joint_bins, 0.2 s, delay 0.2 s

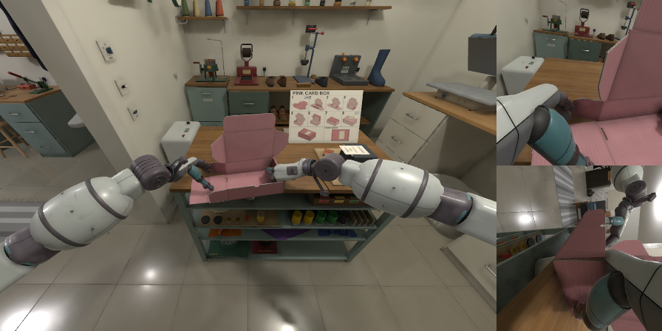R joints 90 55 -76 105 83 -23 -76, 794 -131 848, 76 14 -64, -15 99 4, 3, tips 18 50 151, 30 73 155, 6 75 152. L joints 64 54 -42 115 45 -53 74, 738 169 862, 11 -60 -79, -98 -20 2, 99, tips 22 -12 156, 23 -138 148, 5 -124 154. Torso joints 402. Base. Head 0 40. Camera 229 2 1363, 77 0 -64, 0 -100 0

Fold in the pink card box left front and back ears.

128 128 128 128 126 128 130 0 128 128 128 128 128 128 128 128 128 132 124 124 129 120 120 133 126 129 118 126 128 140 130 128 138 128 128 128 128 128 128 128
